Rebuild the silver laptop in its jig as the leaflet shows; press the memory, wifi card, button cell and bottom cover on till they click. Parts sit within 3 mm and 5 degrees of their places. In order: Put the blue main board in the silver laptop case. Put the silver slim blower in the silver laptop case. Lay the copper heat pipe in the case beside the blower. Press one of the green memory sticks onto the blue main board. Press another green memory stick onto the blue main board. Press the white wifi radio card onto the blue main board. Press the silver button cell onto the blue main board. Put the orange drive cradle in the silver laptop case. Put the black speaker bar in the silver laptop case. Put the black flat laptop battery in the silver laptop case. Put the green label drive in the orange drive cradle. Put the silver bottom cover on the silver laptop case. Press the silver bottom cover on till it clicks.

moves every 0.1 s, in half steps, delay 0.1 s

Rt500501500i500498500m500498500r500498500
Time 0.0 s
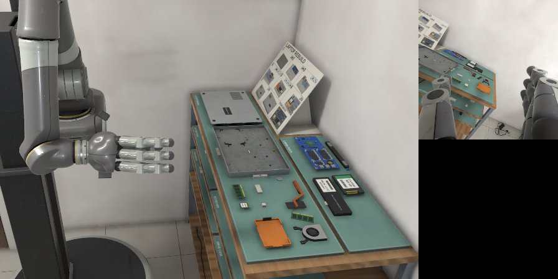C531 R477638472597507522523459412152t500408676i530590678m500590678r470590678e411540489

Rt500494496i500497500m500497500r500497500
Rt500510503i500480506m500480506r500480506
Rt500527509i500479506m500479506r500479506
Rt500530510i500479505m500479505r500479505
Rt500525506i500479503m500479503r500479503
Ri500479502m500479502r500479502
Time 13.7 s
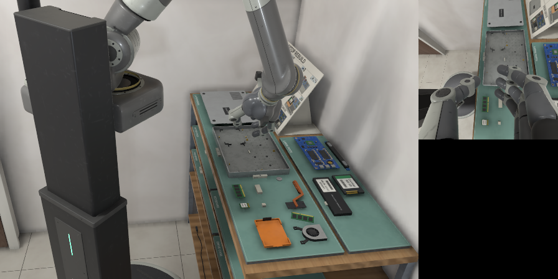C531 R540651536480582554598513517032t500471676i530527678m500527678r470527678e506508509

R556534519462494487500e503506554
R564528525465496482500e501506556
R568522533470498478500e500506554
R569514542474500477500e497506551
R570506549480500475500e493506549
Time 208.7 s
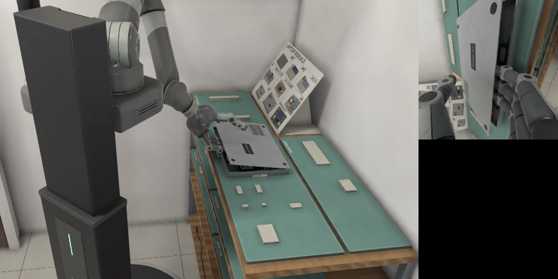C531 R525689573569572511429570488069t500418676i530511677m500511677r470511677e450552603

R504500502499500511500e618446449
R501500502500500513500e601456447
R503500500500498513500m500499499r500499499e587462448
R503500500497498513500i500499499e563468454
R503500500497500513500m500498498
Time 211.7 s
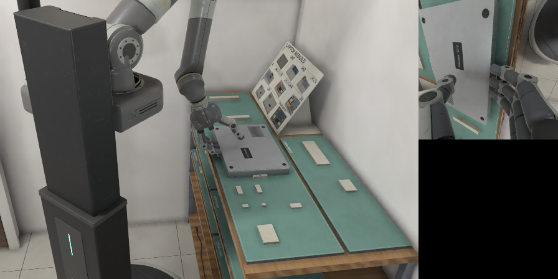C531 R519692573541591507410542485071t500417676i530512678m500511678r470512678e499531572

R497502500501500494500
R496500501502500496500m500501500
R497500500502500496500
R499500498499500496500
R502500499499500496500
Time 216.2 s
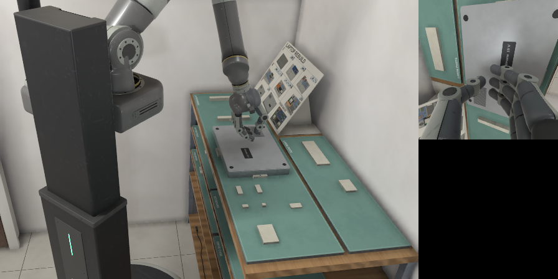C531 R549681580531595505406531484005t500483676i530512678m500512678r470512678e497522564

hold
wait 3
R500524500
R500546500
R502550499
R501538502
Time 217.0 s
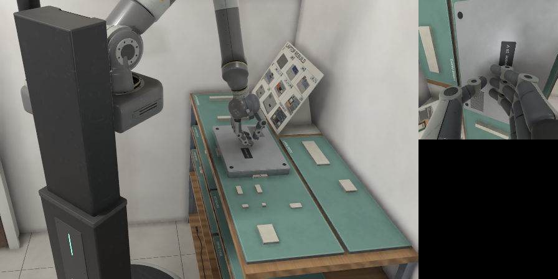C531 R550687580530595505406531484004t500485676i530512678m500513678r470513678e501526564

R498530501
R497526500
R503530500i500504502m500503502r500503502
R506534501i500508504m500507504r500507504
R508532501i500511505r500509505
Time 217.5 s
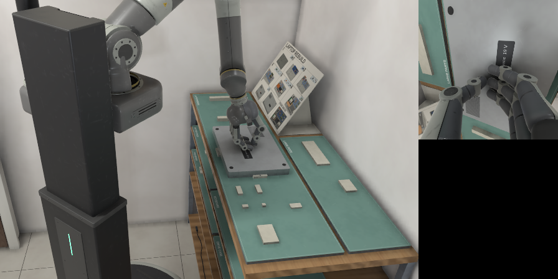C531 R548692579531595505406531484000t500485676i530507675m500507675r470507675e506531564

Ri500513506m500511505r500512505
Ri500516506m500513506r500515506
Ri500519506m500515506r500517506
hold
hold
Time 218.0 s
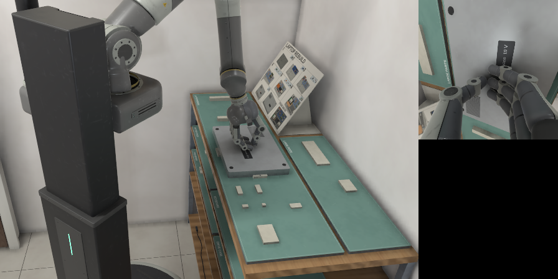C531 R549692579531595506406531485001t500485676i530509675m500509675r470509675e507531564

R506516501
R506498501
R500480500i500502503m500502503r500502503
R497462500i500497502m500499502r500498502
R498450501i500492500m500494500r500493500
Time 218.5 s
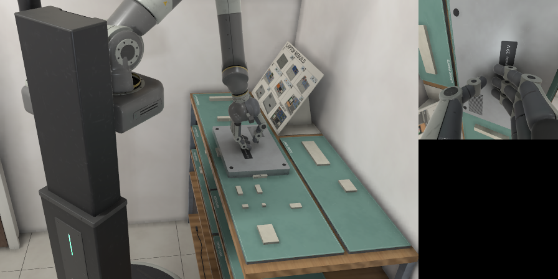C531 R549689580530595505406531484009t500485676i530518679m500517680r470517680e504529564

R500454500i500496499m500497499r500496499
R500472500
R500492500500500500500r500500499
R500500500
hold
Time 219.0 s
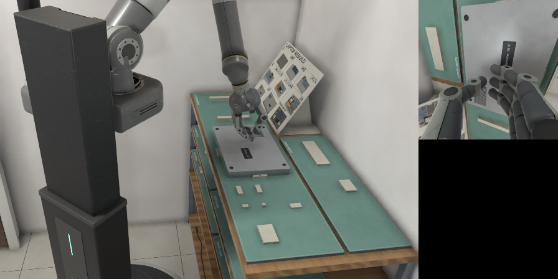C531 R549681580531595506406531484004t500485676i530512678m500512679r470512679e497522563

R497496500t500497500i500504500m500504500r500504500
R486480501t500489500i500512500m500512500r500512500
R474460503t500480500i500520500m500520500r500520500
R463440504t500475500i500522500m500522500r500522500
R455430505i500519500m500518500r500519500
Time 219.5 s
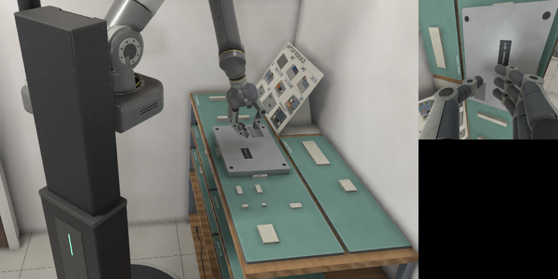C531 R545674580531595506406531484030t500473676i530526679m500526679r470526679e493518563

R454432506
R458436505
R465446505
R473458504e433480503
R484476503
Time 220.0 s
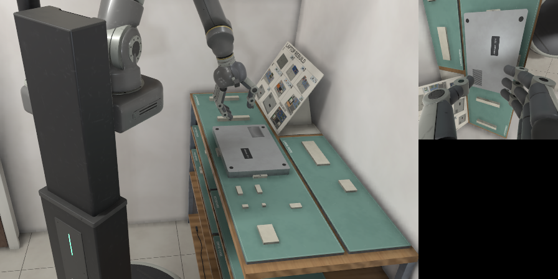C531 R534657582531595506406531484059t500457676i530541679m500540679r470541679e467506565

hold
hold
hold
hold
hold
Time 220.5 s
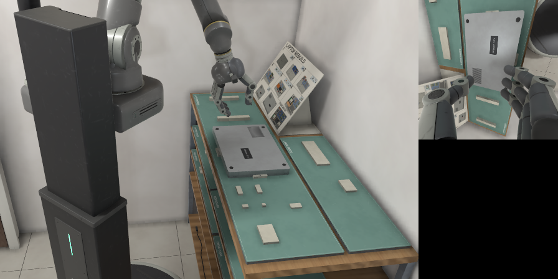C531 R533655582531595506406531484059t500457676i530541679m500540679r470541679e463504565

hold
hold
hold
hold
hold
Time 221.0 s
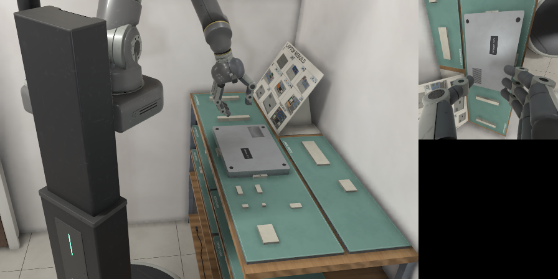C531 R533655582531595505406531484059t500457676i530541679m500540679r470541679e463505565

hold
hold
hold
hold
hold
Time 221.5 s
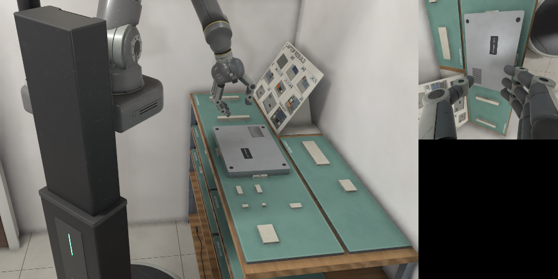C531 R533655582531595505406531484059t500457676i530541679m500540679r470541679e463505565

done
